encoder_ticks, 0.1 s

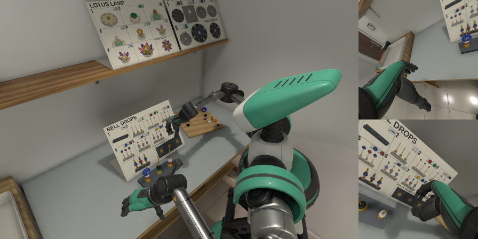R joints 98 53 -84 123 55 -101 97, 490 -181 183, 2 1 -100, 84 -53 2, 26, tips 15 26 124, 24 67 125, 6 68 125, -10 40 66, -22 39 60. L joints 51 98 -26 136 81 -70 45, 415 299 232, -1 0 -100, -100 0 1, 96, tips 15 12 123, 21 -106 124, 4 -106 125, -13 -107 122, -28 -104 102. Torso joints 224. Base. Camera 180 654 883, 26 -78 -56, -95 -31 0
3166,2651,1098,3450,2678,897,3157,26,15,26,124,24,67,125,6,68,125,-10,40,66,-22,39,60,2624,3162,1753,3596,2966,1247,2565,96,15,12,123,21,-106,124,4,-106,125,-13,-107,122,-28,-104,102,224,0,0,2048

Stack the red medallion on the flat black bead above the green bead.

3154,2772,1115,3500,2683,921,3112,26,16,26,124,24,67,125,6,68,125,-10,40,66,-21,39,59,2624,3161,1754,3597,2965,1246,2565,96,15,12,123,21,-106,124,4,-106,125,-13,-107,122,-28,-104,102,224,0,0,2048
